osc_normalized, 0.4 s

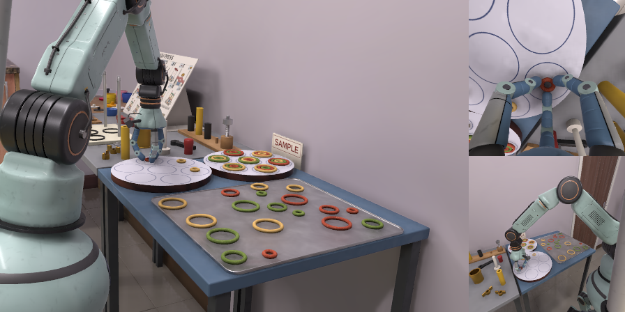R 380 369 35, -1 0 -100, 21 98 0, 24, tips 0 -19 147, 18 10 147, -17 10 146. Base. Camera -294 -832 419, 62 74 -26, 78 -63 5

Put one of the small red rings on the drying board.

[0.000, 0.000, 0.033, 0.000, 0.000, 0.000, 0.52, 0.000, -0.053, 0.002, 0.052, 0.032, 0.009, -0.049, 0.028, 0.004, 0.000, 0.000, 0.000]
